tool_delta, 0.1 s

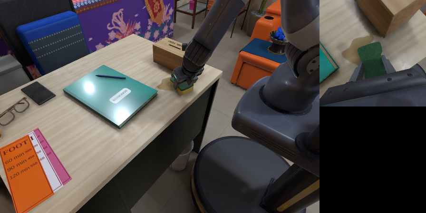R 86 500 618, -14 90 42, 88 -8 47, 50. Camera 1273, -1 72 69, 100 1 0

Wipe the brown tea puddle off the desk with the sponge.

R511483504501500500498
